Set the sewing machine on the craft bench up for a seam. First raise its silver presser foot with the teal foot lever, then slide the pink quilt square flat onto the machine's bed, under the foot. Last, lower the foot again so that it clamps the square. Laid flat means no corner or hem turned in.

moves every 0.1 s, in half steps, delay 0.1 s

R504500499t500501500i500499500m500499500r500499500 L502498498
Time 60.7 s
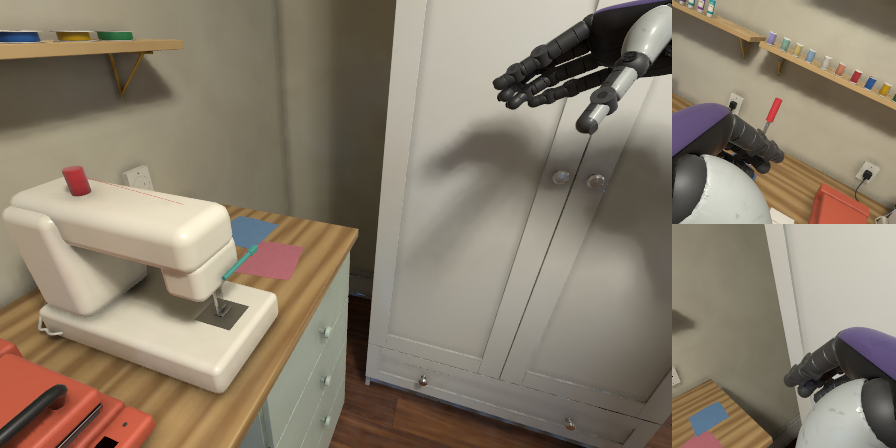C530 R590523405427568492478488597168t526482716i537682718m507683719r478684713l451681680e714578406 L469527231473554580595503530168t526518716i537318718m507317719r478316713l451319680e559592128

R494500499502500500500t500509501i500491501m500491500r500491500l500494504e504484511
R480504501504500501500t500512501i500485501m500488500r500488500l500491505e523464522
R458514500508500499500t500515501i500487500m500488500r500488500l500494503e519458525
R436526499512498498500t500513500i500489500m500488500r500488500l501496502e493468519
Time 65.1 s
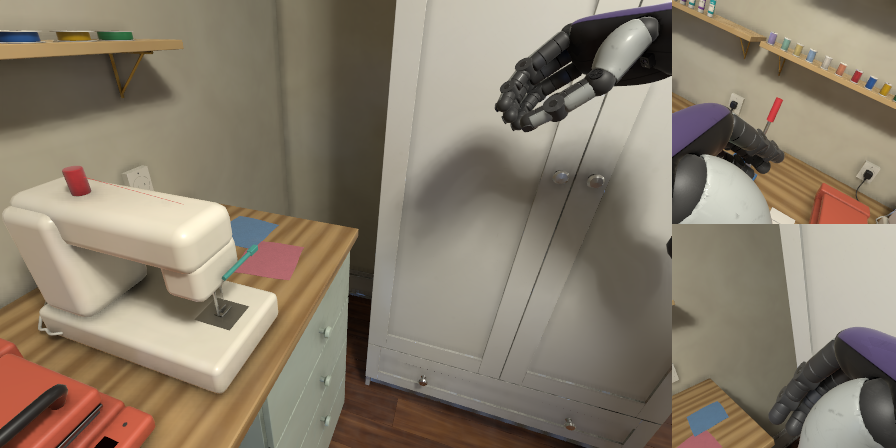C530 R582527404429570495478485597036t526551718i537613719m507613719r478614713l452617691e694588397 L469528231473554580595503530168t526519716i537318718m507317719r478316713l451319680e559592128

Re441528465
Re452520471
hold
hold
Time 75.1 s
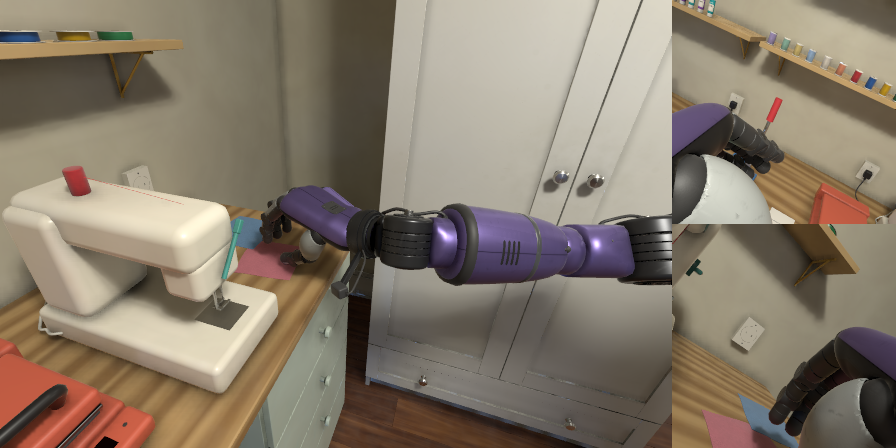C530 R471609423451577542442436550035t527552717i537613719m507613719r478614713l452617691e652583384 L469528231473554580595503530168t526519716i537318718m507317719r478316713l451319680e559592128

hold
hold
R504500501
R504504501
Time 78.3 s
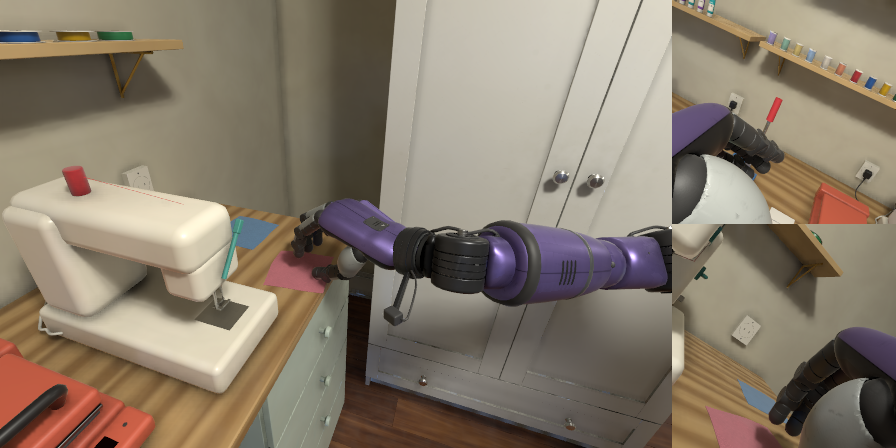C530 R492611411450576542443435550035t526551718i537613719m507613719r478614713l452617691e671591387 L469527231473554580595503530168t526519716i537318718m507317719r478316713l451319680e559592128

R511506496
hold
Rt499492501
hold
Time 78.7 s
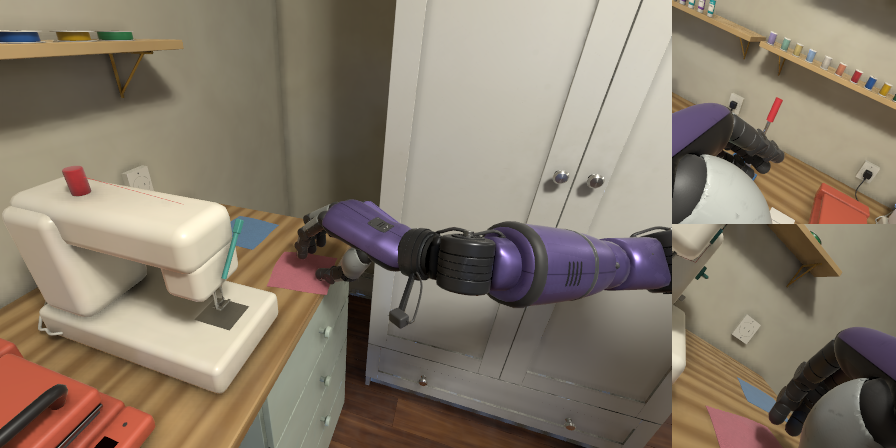C530 R493611411451576542442435550035t526552717i537613719m507613719r478614713l452617691e671591387 L469528231473554580595503530168t526519716i537318718m507317719r478316713l451319680e559592128

Rt500492502
R504506499t500491502
R506506499
R506500499
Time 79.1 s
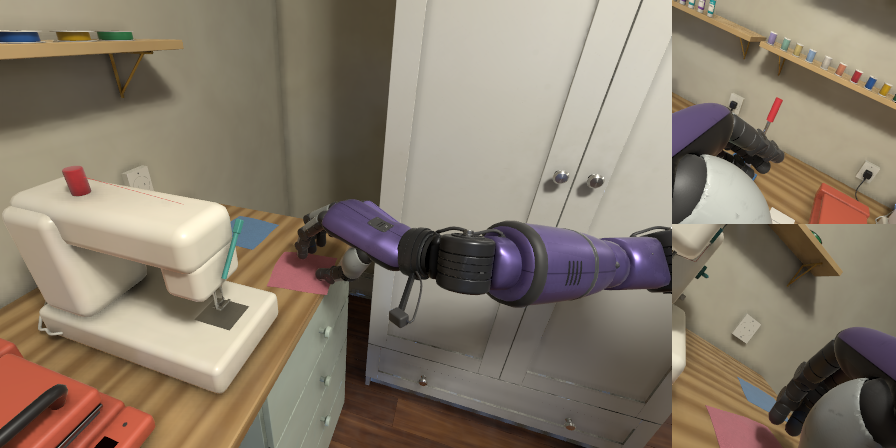C530 R493611411451576542442435550035t527552718i537613719m507613719r478614713l452617691e671591387 L469528231473554580595503530168t526519716i537318718m507317719r478316713l451319680e559592128

R507494497e484494498
R509486495t499492501e486492500
R514482490502500502500t499494501e490498497
R530486474505500507500t499499500
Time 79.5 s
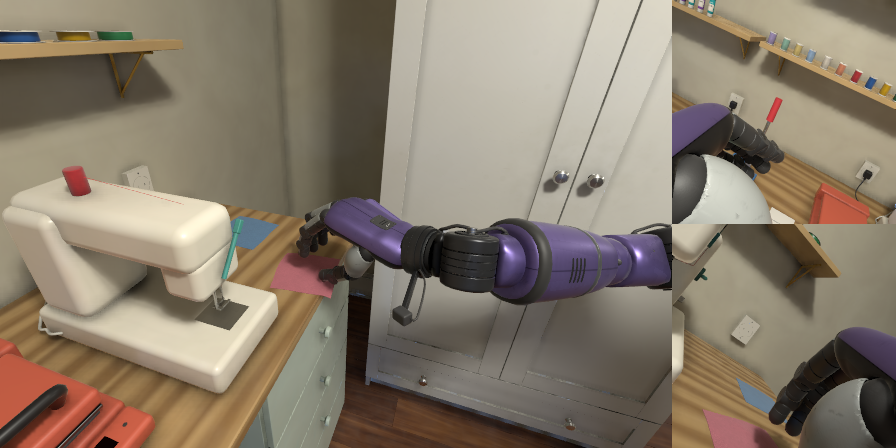C530 R494609410451576542443435550043t526544719i537613719m507613719r478614713l452617691e672590389 L469528231473554580595503530168t526519716i537318718m507317719r478316713l451319680e559592128

R544492462509500509500t500505499
R544498464511500510500t501507499
R532500474507500505500
R516504486504500501500
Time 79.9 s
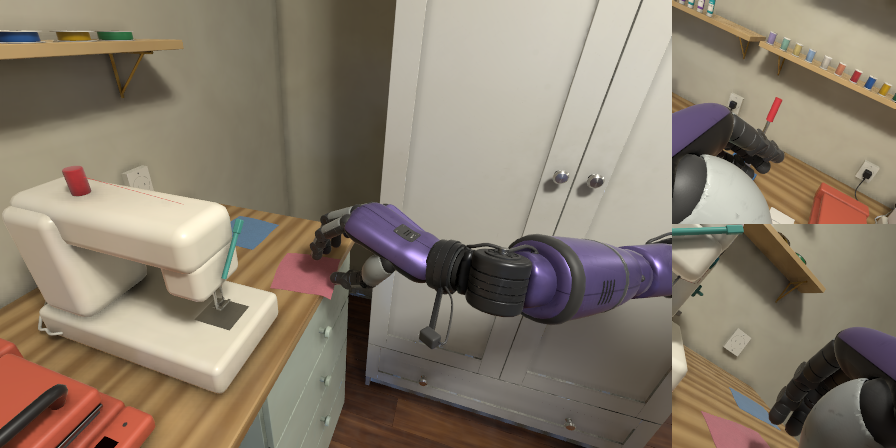C530 R502608403445570546447428545037t526550718i537613719m507613719r478614713l452617691e681595387 L469527231473554580595503530168t526519716i537318718m507317719r478316713l451319680e559592128

hold
hold
hold
R507504491500500502500
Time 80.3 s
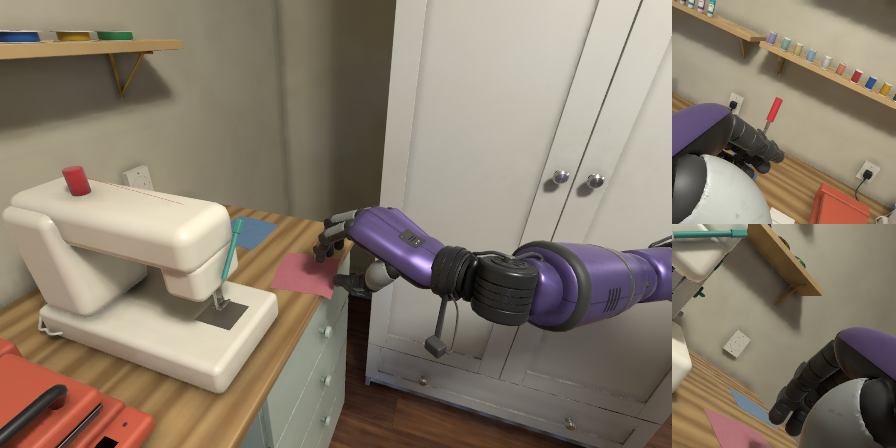C530 R503608403446570547447428545036t526550718i537613719m507613719r478614713l452617691e681596387 L469528231473554580595503530168t526519716i537318718m507317719r478316713l451319680e559592128

R513514482503500505500
R517530470507500509500e500524474
R517540466508502511500e499530465
R511552465510502512500
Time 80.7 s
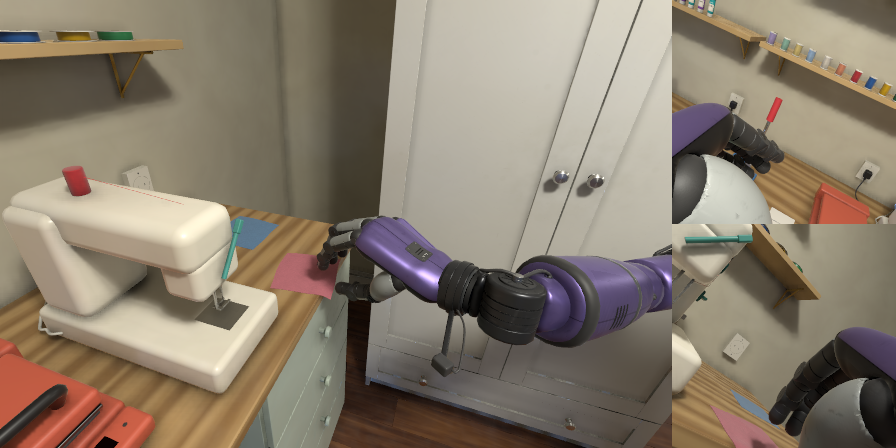C530 R505613398442565549451424543036t526551718i537613719m507613719r478614713l452617691e685600384 L469528231473554580595503530168t526519716i537318718m507317719r478316713l451319680e559592128

R502554470511500510500
R492542483507500507500
R484524498503500505500
R478508509
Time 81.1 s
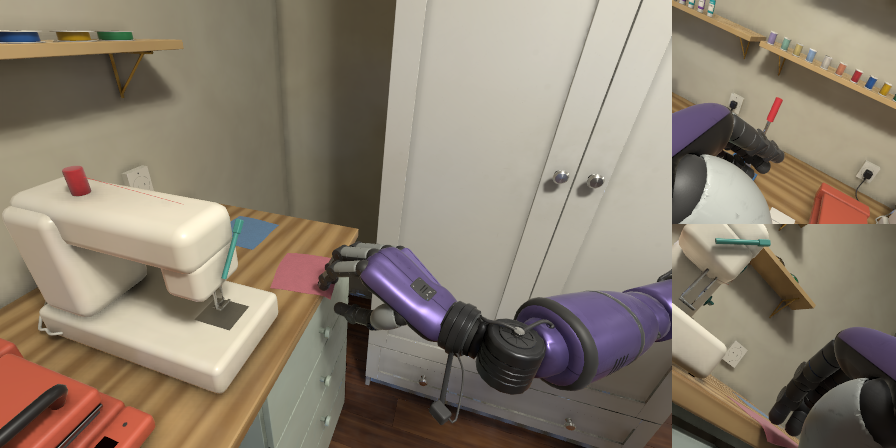C530 R503621395438558554457418538036t526551718i537613719m507613719r478614713l452617691e684605377 L469528231473554580595503530168t526519716i537318718m507317719r478316713l451319680e559592128

R478500515
R482496512
R489496508
hold
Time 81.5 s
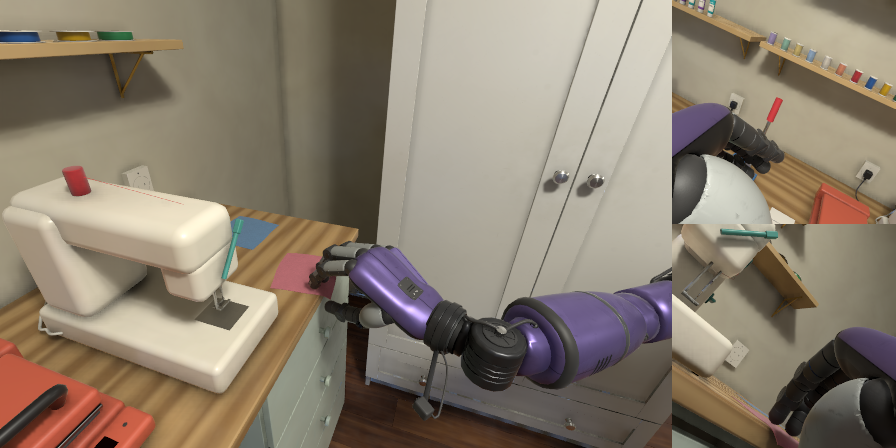C530 R499622398439558553456419538036t526551718i537613719m507613719r478614713l452617691e681605376 L469528231473554580595503530168t526519716i537318718m507317719r478316713l451319680e559592128

hold
R502498500
hold
Rt500505500i500496500m500496500r500496500l500495500
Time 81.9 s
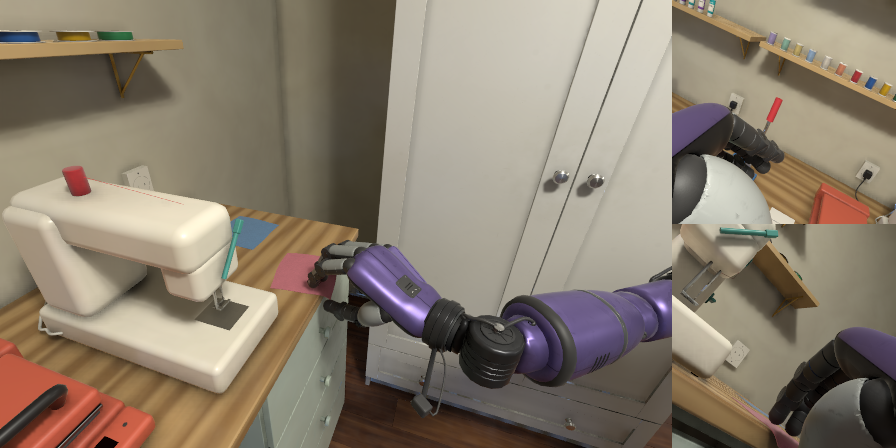C530 R499622398438558553456419538036t526551718i537613719m507613719r478614713l452617691e681604376 L469528231473554580595503530168t526519716i537318718m507317719r478316713l451319680e559592128

R505494497502500502500t500506500i500495500m500495500r500495500
R505488497t500506500i500495500m500495500r500495500l500494500
R507486497t500505500i500495500m500495500r500495500l500495500e482496499
R505484497t500503499i500498500m500499500r500494500l500495500
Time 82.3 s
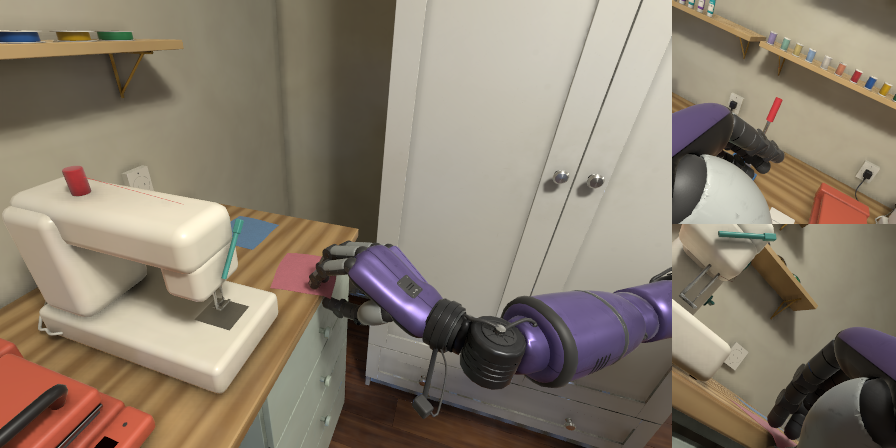C530 R499620397438557554457418538021t527558718i537605720m507606719r478606713l452609691e681604377 L469528231473554580595503530168t526519716i537318718m507317719r478316713l451319680e559592128

R505486497t500511497i500494498m500497499r500494500l500495500
R505488497502500500500t500503499i500498499m500499499r500496500l500496500
Rt500507498i500496499m500497499r500497500
Rt501510497i500494499m500497499
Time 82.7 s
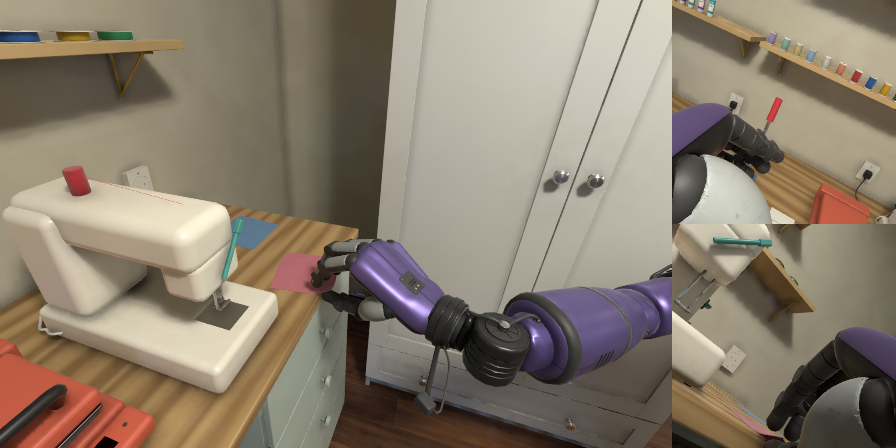C530 R500618397438557554457418537012t527565716i537602718m507604718r478601713l452604691e681604378 L469528231473554580595503530168t526519716i537318718m507317719r478316713l451319680e559592128

Rt501511497
Rt499491503i500505501m500502501r500504500l500503500
Rt499486504i500507502m500502501r500505500l500504500
Rt502508500i500489496
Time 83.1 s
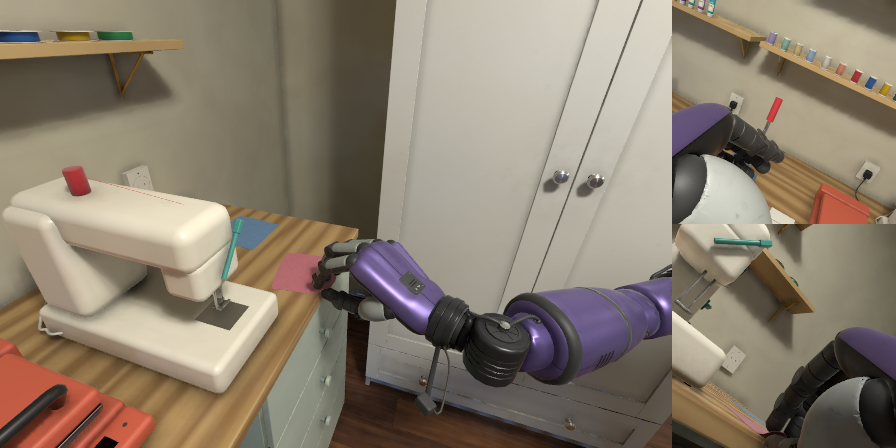C530 R500618397438557554457418537014t526563717i537603719m507604719r478604713l452607691e681604378 L469528231473554580595503530168t526519716i537318718m507317719r478316713l451319680e559592128

Rt502514498i500488496m500500501
Rt502514498i500489496
Rt502514496i499489495
Rt502515495
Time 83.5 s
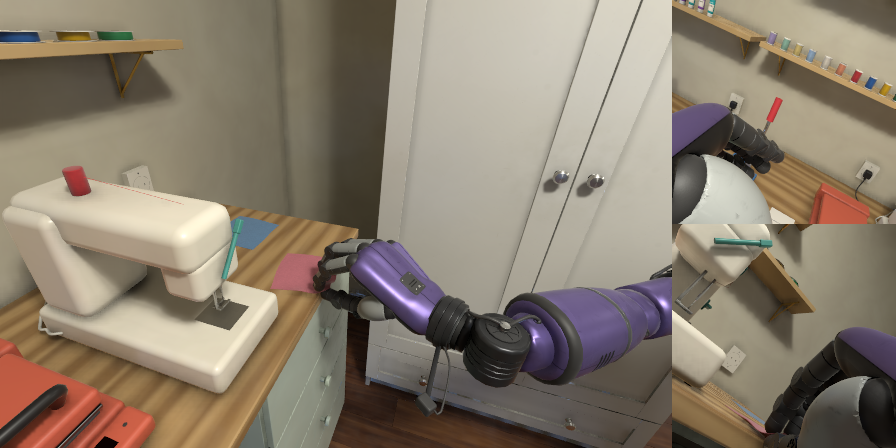C530 R500618397438557554457418537001t528572717i537594716m507604720r478605713l452608691e681604378 L469528231473554580595503530168t526519716i537318718m507317719r478316713l451319680e559592128

hold
hold
hold
hold
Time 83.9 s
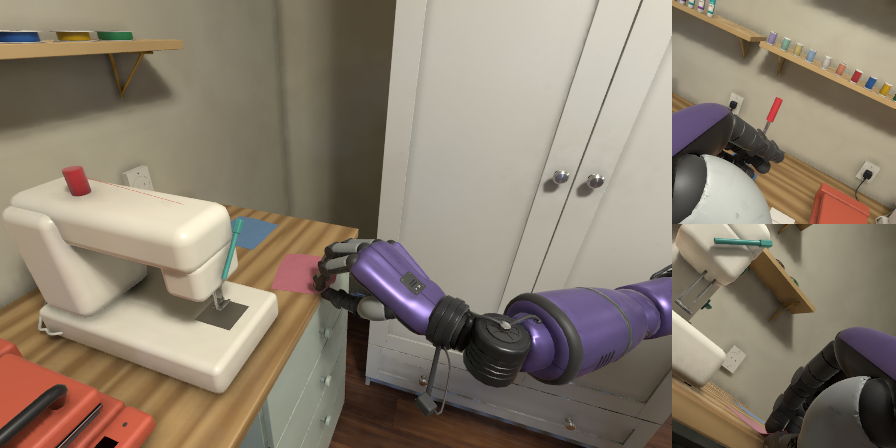C530 R500618397438557554457418537001t528572717i537595716m507604720r478605713l452608691e681604378 L469528231473554580595503530168t526519716i537318718m507317719r478316713l451319680e559592128

hold
R500492498
R499486494
R496476489
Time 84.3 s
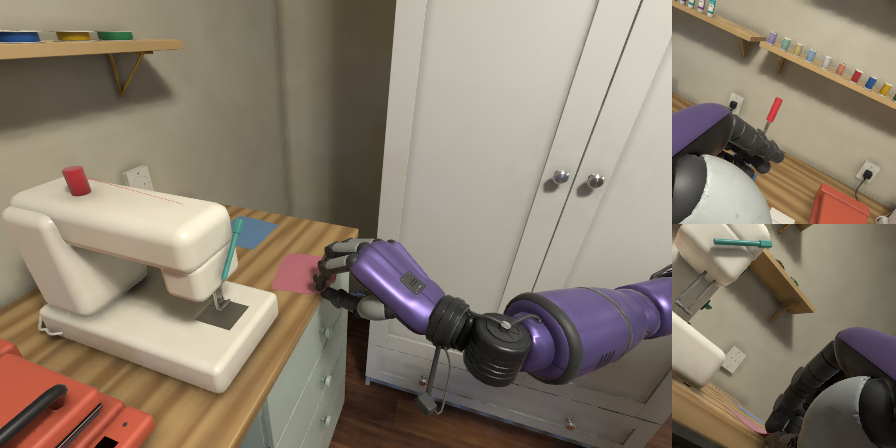C530 R500617396438557554457418537001t528572716i537595716m507604720r478605713l452608691e681604378 L469528231473554580595503530168t526519716i537318718m507317719r478316713l451319680e559592128

R492468485
R483464481498500500500
R477464480e449494486
R471464478e446492484
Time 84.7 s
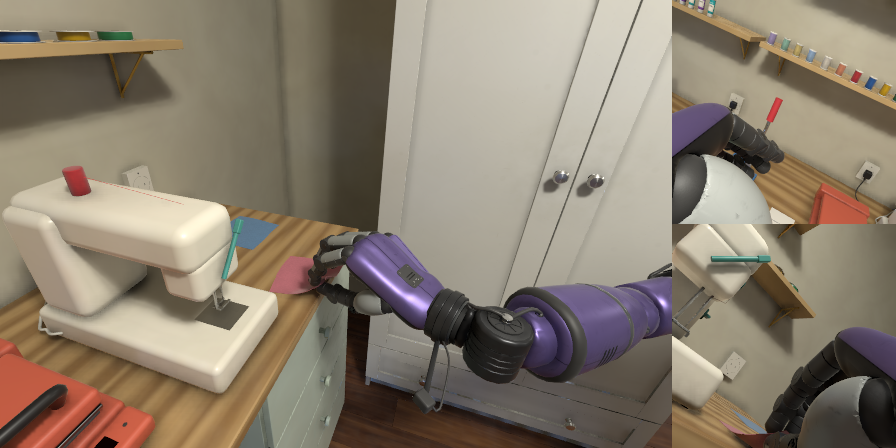C530 R495609392438558553457418538000t527573716i537595716m507604720r478605713l452608691e677603376 L469528231473554580595503530168t526519716i537318718m507317719r478316713l451319680e559592128

R467466477e444494480
R463470476e441494475
R461470480502500502500e441494475
R460470482e441492475
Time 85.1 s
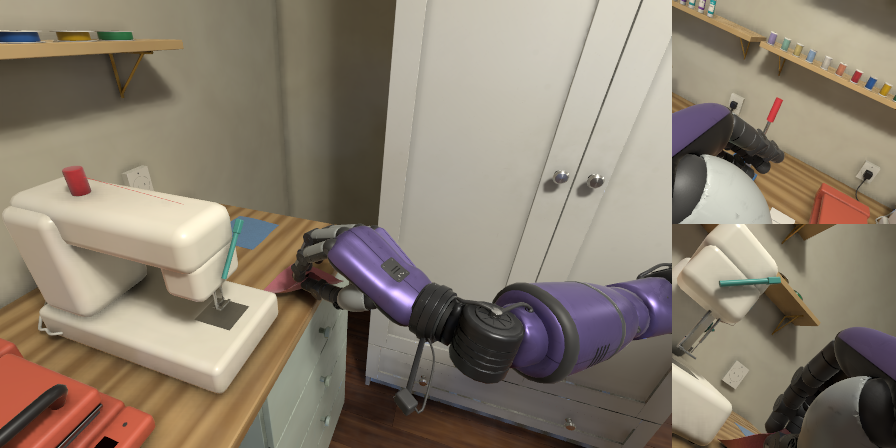C530 R487604388438557554457418538000t527573716i537595716m507604720r478605713l452608691e667602373 L469528231473554580595503530168t526519716i537318718m507317719r478316713l451319680e559592128

R458472484502498502500e443490475
R458474484501498504500e443488475
R458478482
R457482479501498504500
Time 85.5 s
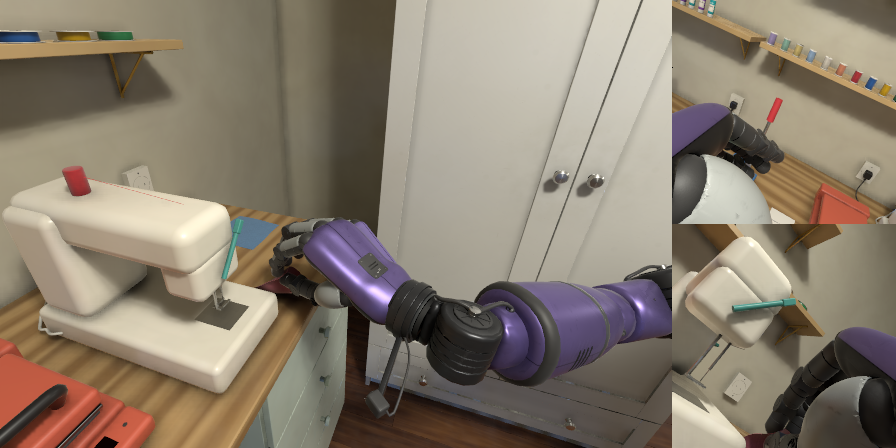C530 R478599385438556554458417537000t527573716i537595716m507604720r478605713l452608691e658600369 L469528231473554580595503530168t526519716i537318718m507317719r478316713l451319680e559592128

R457486479503498505500
R467490475505498505500
R480494471503498505500
R495496465503498507500
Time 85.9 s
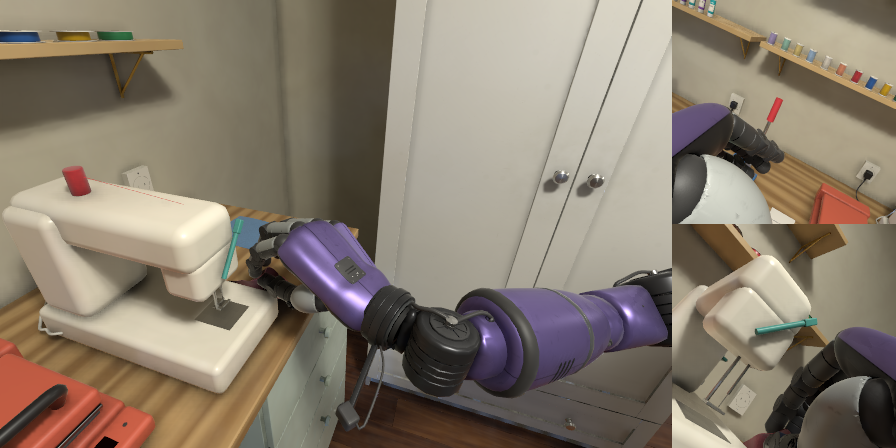C530 R470597379436553556460415534000t527573716i537595716m507604720r478605713l452608691e651600363 L469528231473554580595503530168t526519716i537318718m507317719r478316713l451319680e559592128

R505498464503500507500
R508500471503500505500
R507500481e483496489
R503500492
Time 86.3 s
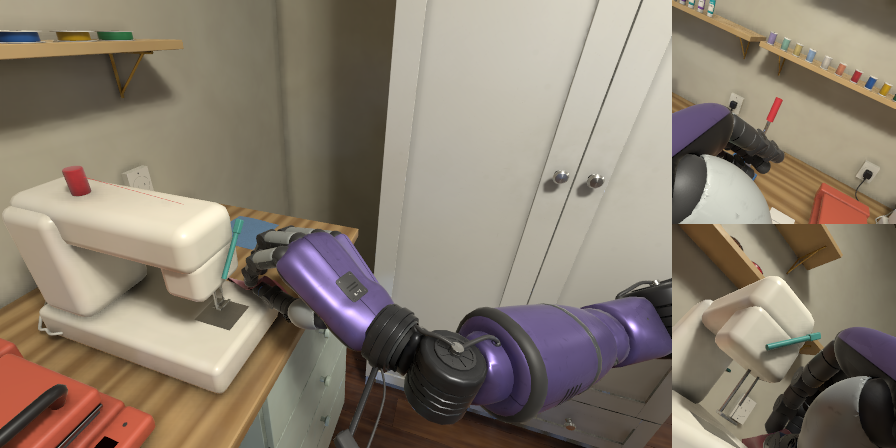C530 R471597374434550557462413533000t527573716i537594716m507604720r478605713l452608691e650602360 L469528231473554580595503530168t526519716i537318718m507317719r478316713l451319680e559592128

hold
hold
hold
hold
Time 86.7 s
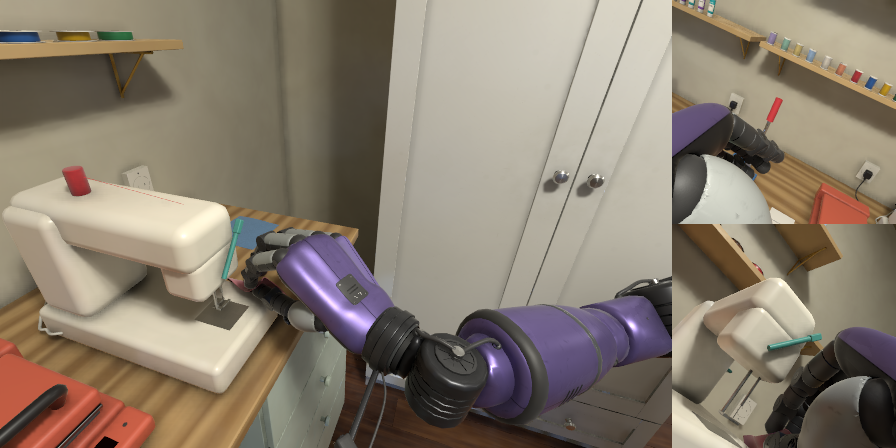C530 R471597374434550557462413533000t527573716i537594716m507604720r478605713l452608691e650601361 L469528231473554580595503530168t526519716i537318718m507317719r478316713l451319680e559592128

hold
hold
R503498494
R504498486
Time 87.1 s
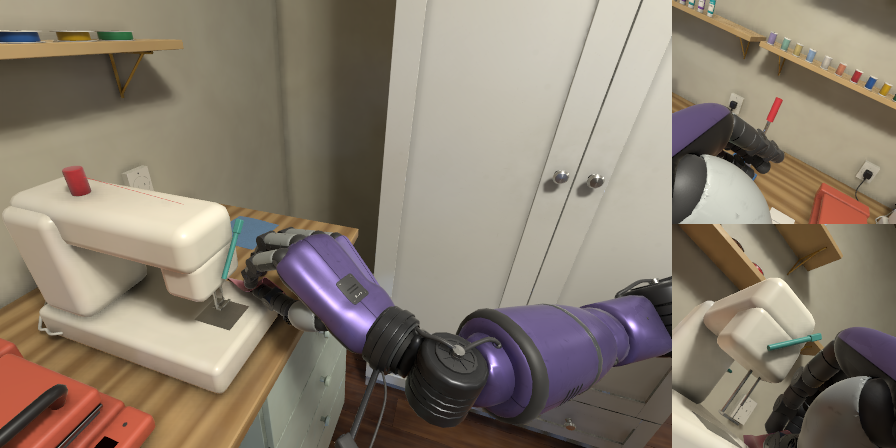C530 R471597374434550556462413533000t527573716i537594716m507604720r478605713l452608691e650601361 L469528231473554580595503530168t526519716i537318718m507317719r478316713l451319680e559592128

R505500477502500502500
R507500469
R503500464502500502500
R498498461
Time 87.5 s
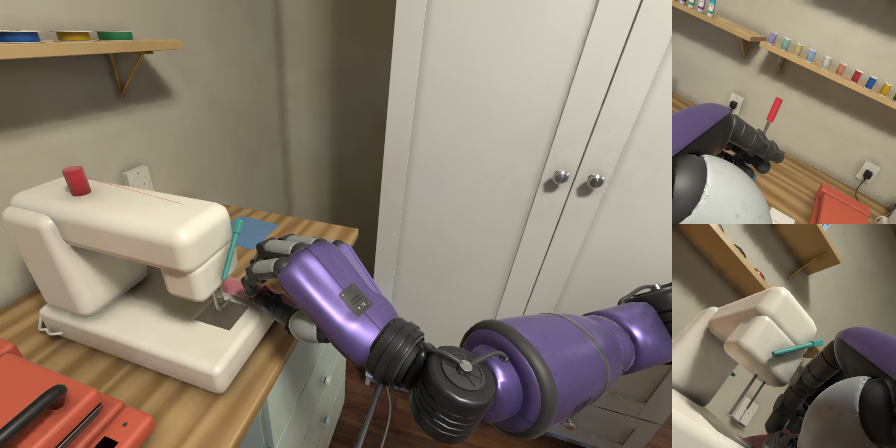C530 R471598367433549557463413532000t527573716i537594716m507604720r478605713l452608691e650603358 L469528231473554580595503530168t526519716i537318718m507317719r478316713l451319680e559592128

R492498460502500500500
R488496458
R488496460502500500500e464492470
R488498458e464492470
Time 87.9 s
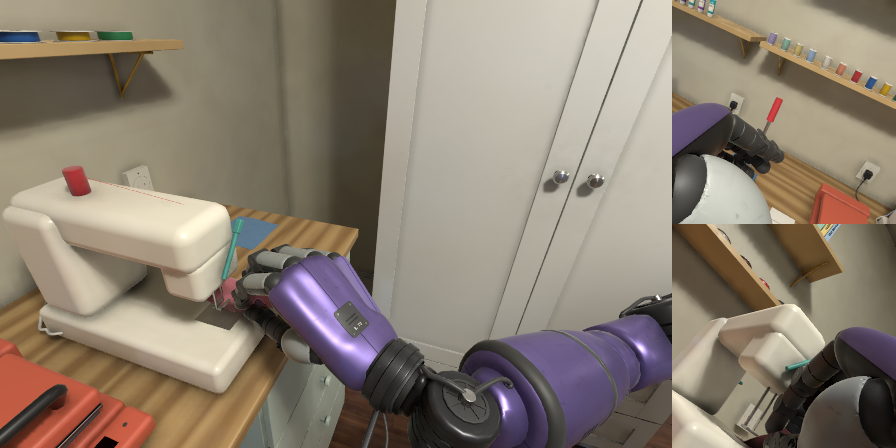C530 R469598359433548557464412531000t527573716i537594716m507604720r478605713l452608691e646604352 L469528231473554580595503530168t526519716i537318718m507317719r478316713l451319680e559592128

R487498462500500502500
R487498462500498502500
R487498462
R487498464
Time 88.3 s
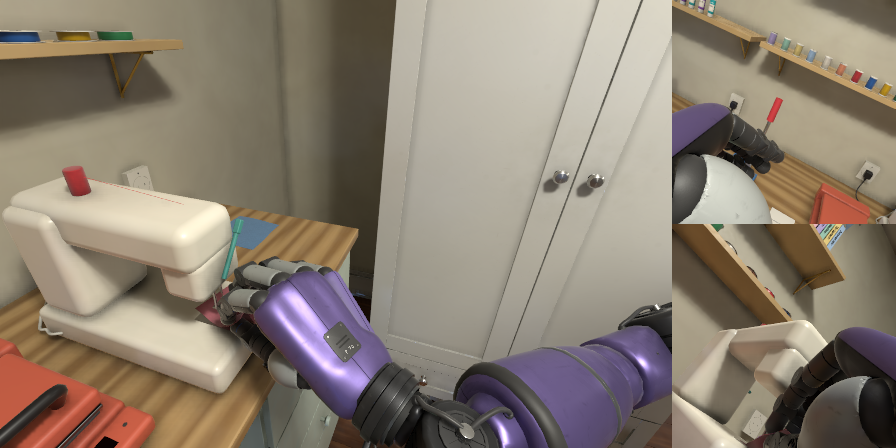C530 R466598351433547557465412530000t527573716i537594716m507604720r478605713l452608691e642604347 L469528231473554580595503530168t526519716i537318718m507317719r478316713l451319680e559592128

R487498466
R488496470502500500500
R493496477
R498496486
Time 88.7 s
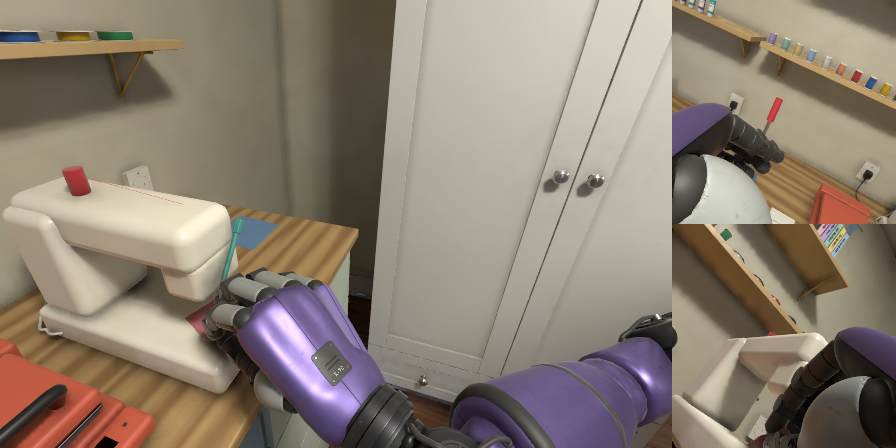C530 R463598345433546558465411530000t527573716i537594716m507604720r478605713l452608691e639603341 L469528231473554580595503530168t526519716i537318718m507317719r478316713l451319680e559592128

R501496494
hold
R502498498500498502500
R502498498
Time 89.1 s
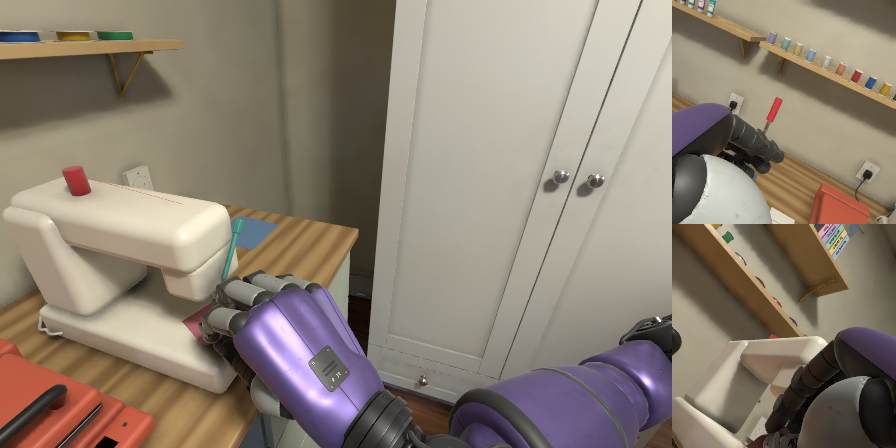C530 R463598344432546558465411530000t527573716i537594716m507604720r478605713l452608691e639604341 L469528231473554580595503530168t526519716i537318718m507317719r478316713l451319680e559592128

hold
hold
Ri500510503
Ri499505500
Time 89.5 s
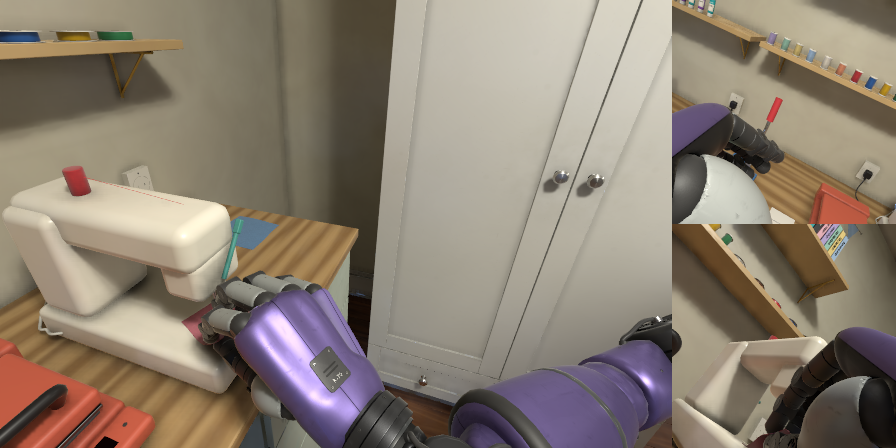C530 R463598344432545558465411530000t527574716i537597717m507604720r478605713l452608691e639604341 L469528231473554580595503530168t526519716i537318718m507317719r478316713l451319680e559592128

Ri499505500
Ri499505500
Ri500506500
Ri500507501
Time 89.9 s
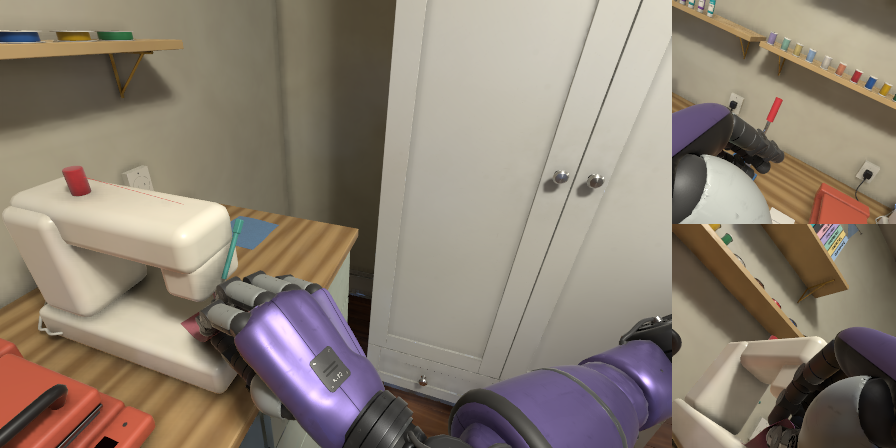C530 R463598344432545558465411530000t529585712i536609718m507604720r478605713l452608691e639604341 L469528231473554580595503530168t526519716i537318718m507317719r478316713l451319680e559592128

Ri500507501
Ri500508501
hold
Ri500507500
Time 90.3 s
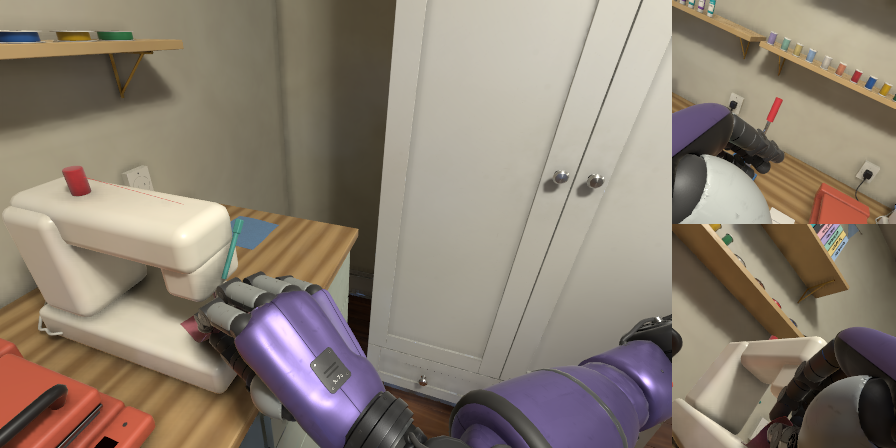C530 R463598343432545558465411529000t529586712i536614718m507604720r478605713l452608691e639604341 L469528231473554580595503530168t526519716i537318718m507317719r478316713l451319680e559592128

Ri501507500
Ri501509501
Ri501512502
R504496503i500512502
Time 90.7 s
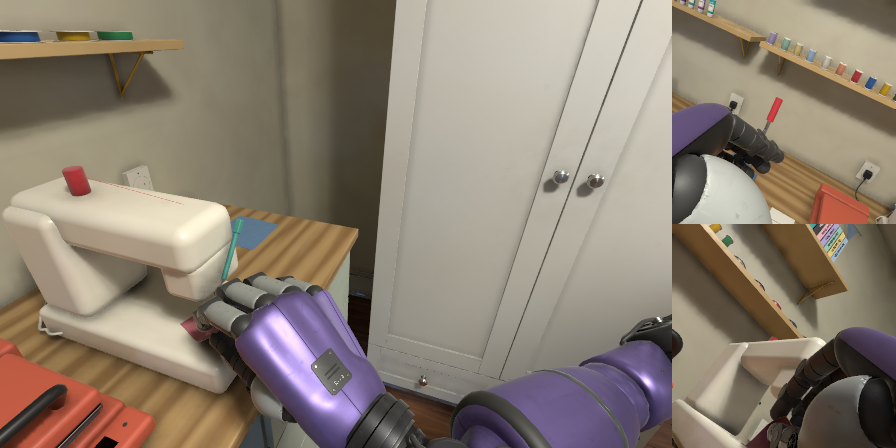C530 R463598343432545558466411529000t530586712i537618718m507604720r478605713l452608691e639604341 L469528231473554580595503530168t526519716i537318718m507317719r478316713l451319680e559592128

R508496499i500512502
R513494494i499512502e489494494
R522492489i498512501e492496497
R530492486498498498500i498510501
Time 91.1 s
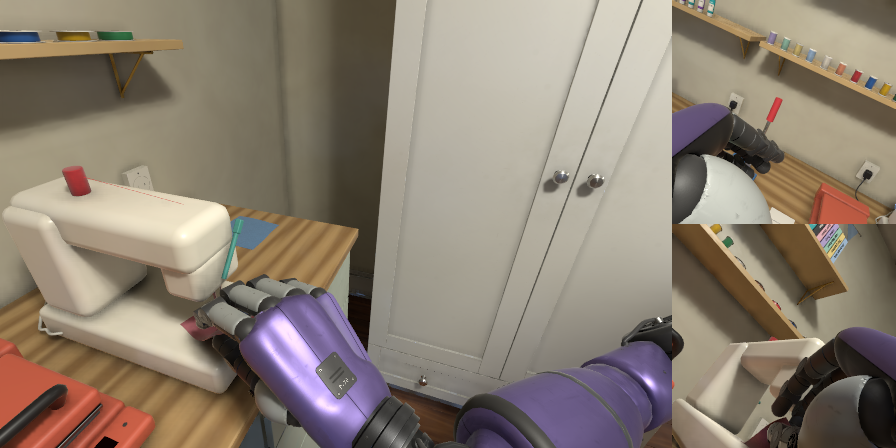C530 R466598341432545557465411529005t530586712i536631720m507604720r478605713l452608691e641604342 L469528231473554580595503530168t526519716i537318718m507317719r478316713l451319680e559592128

R538492489495494495500i499505500
R547488499493488493500i501496499
R553482510491482493500i502493499
R554478532487478494500i501494499
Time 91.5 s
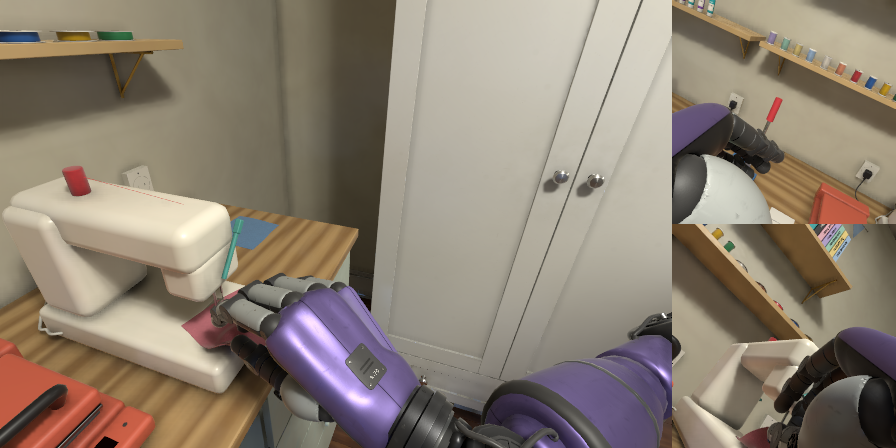C530 R474596341430551549458414530005t530586712i536630719m507604720r478605713l452608691e650607350 L469528231473554580595503530168t526519716i537318718m507317719r478316713l451319680e559592128

R549478554482478495500i500496500e559482592
R541478575480478497500i500498500e558470600
R536476586480480499500e558462598
R535476588480482501500e557458591
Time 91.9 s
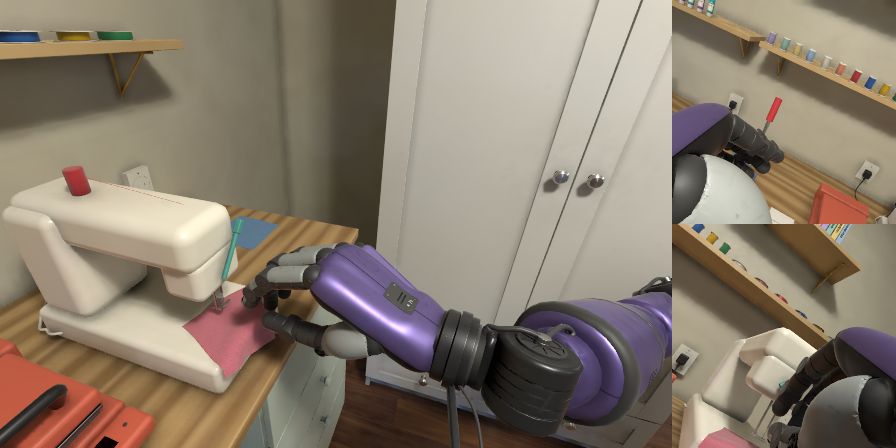C530 R483593353425560530450420534003t530586712i537626719m507604720r478605713l452608691e665602372 L469528231473554580595503530168t526519716i537318718m507317719r478316713l451319680e559592128

R533476580482484501500e551458580
R526482558486488502500e534466558
R518486539492492501500e516478531
R510492518e499494506
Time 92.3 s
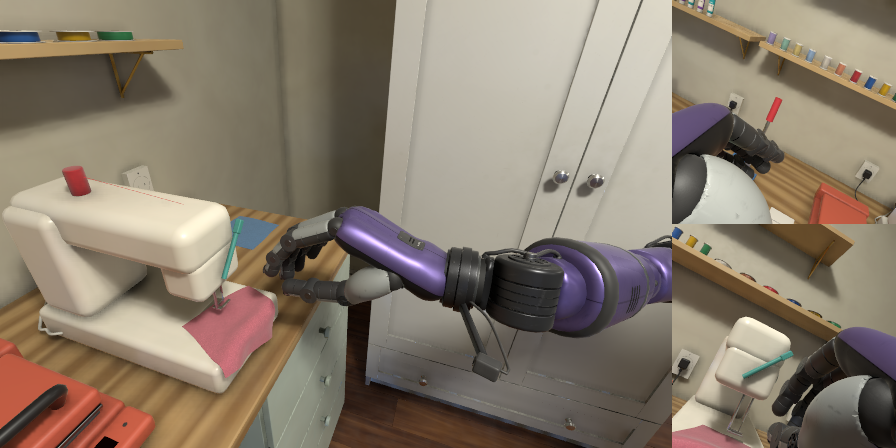C530 R488590365423562514446424537003t530586712i537626719m507604720r478605713l452608691e677594387 L469528231473554580595503530168t526519716i537318718m507317719r478316713l451319680e559592128

Re485502492
hold
hold
hold
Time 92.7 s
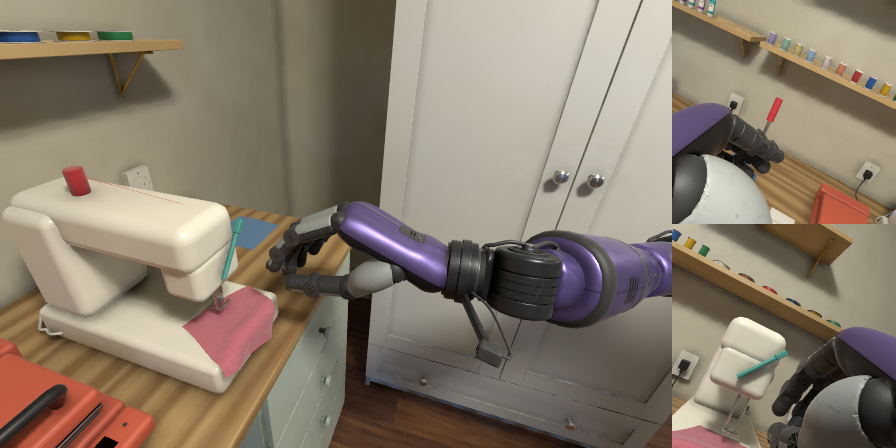C530 R488589366423562515446424537003t530586712i537626719m507604720r478605713l452608691e677594387 L469528231473554580595503530168t526519716i537318718m507317719r478316713l451319680e559592128

hold
R489498508494498499500t497468506i500487500m500509500r500509500l500509500
R469498520488494498500
R448498535482488495500t497473504r500506500
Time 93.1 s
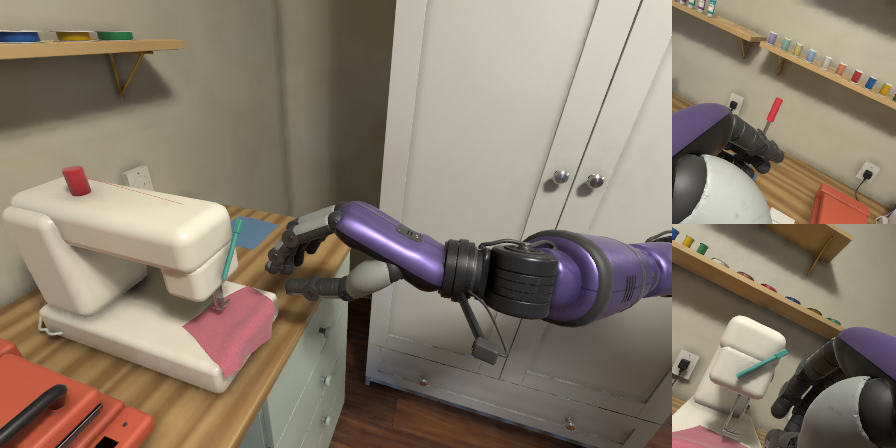C530 R484590368423563511445426539026t527561717i537615719m507611719r478612713l452615691e675592388 L469527231473554580595503530168t526519716i537318718m507317719r478316713l451319680e559592128

R437496543479486495500e444444526
R434494547479486495500
R437494541482488497500t500499500
R443496530490494501500
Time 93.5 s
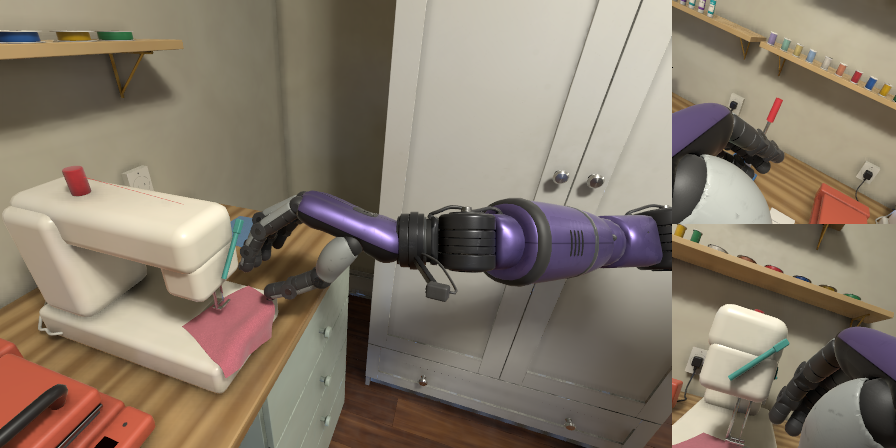C530 R470591375427568493437435542035t526551718i537613719m507613720r478613713l452617691e665580394 L469528231473554580595503530168t526519716i537318718m507317719r478316713l451319680e559592128

R446500520
R449502515499504504500
R450506511e433502460
R462508509e443504463
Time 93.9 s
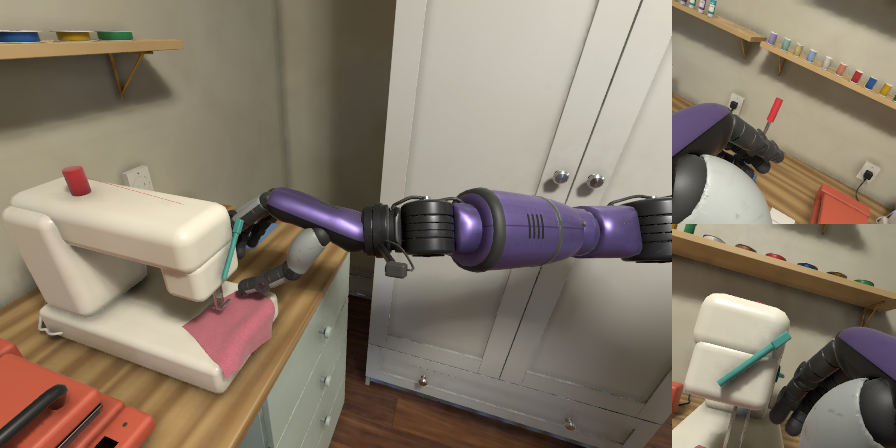C530 R456593379427567490436436543035t526551718i537613719m507613720r478613713l452617691e655577391 L469528231473554580595503530168t526519716i537318718m507317719r478316713l451319680e559592128

R479510505502504502500e457512463
R493512503
R500510500
R500508502
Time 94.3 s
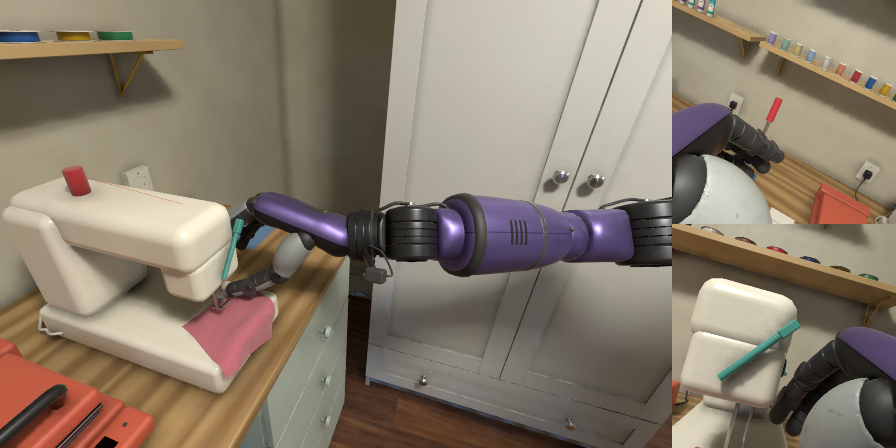C530 R454596379426567491437436543035t526551718i537613719m507613720r478613713l452617691e653578388 L469527231473554580595503530168t526519716i537318718m507317719r478316713l451319680e559592128

R493504503
R483502508
R474500510
R468500511t499497500
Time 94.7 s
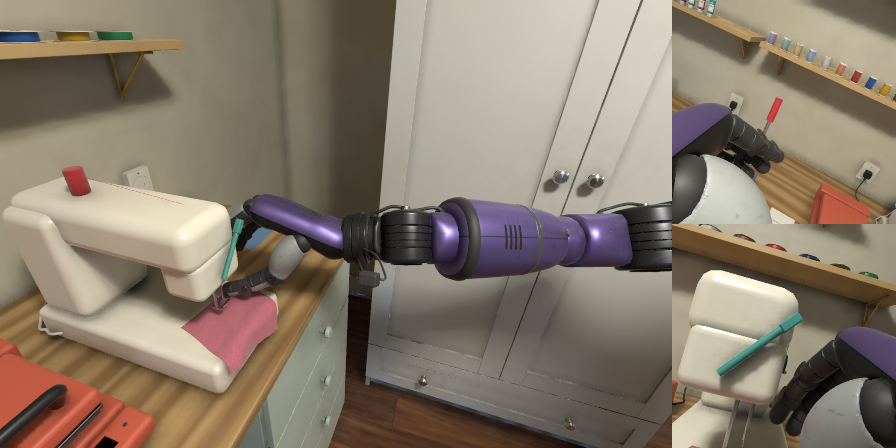C530 R450596381426567491437436544033t527554717i537613719m507613720r478613713l452617691e649578387 L469528231473554580595503530168t526519716i537318718m507317719r478316713l451319680e559592128

R468500511t499496500
R470498514t499495501
R470498512t499495501
R468498513t498495501
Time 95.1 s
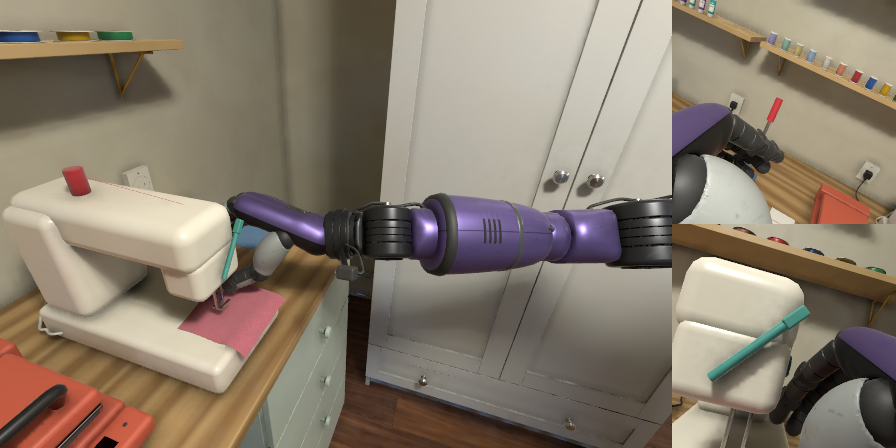C530 R443596383426567491437436544034t527553717i537613719m507613720r478613713l452617691e643575384 L469527231473554580595503530168t526519716i537318718m507317719r478316713l451319680e559592128

R468498513t498495501
R468498513t498494501
R470498512
R476498513t498494502
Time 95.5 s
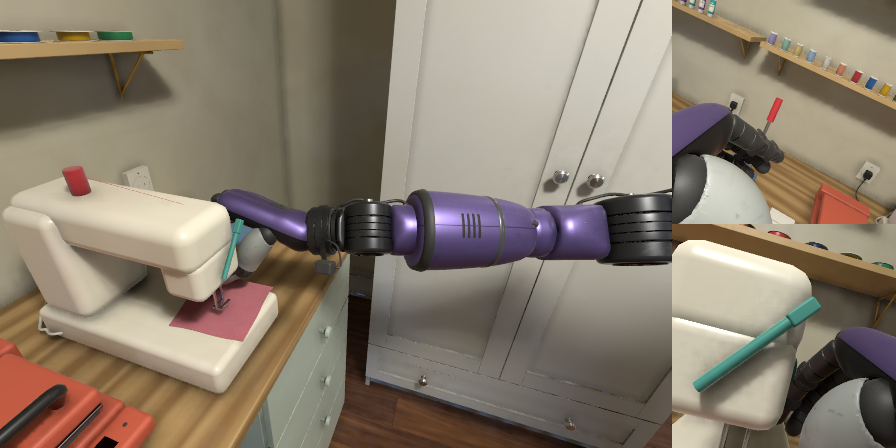C530 R436596385426567491436436543035t527552717i537613719m507613720r478613713l452617691e635571381 L469527231473554580595503530168t526519716i537318718m507317719r478316713l451319680e559592128

R485500508
R493500505
Rt497494501
hold
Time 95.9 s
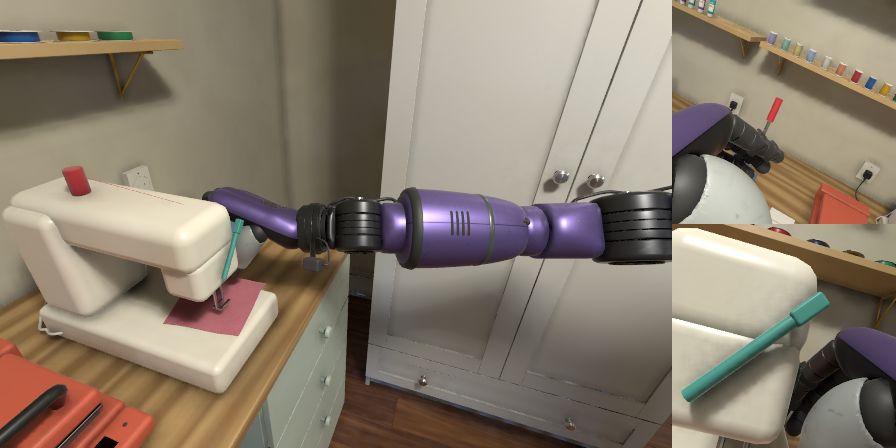C530 R433596386426567491437436544035t527552718i537613719m507613720r478613713l452617691e633570379 L469527231473554580595503530168t526519716i537318718m507317719r478316713l451319680e559592128

hold
R501496504t497494500
R499492504
R504484503
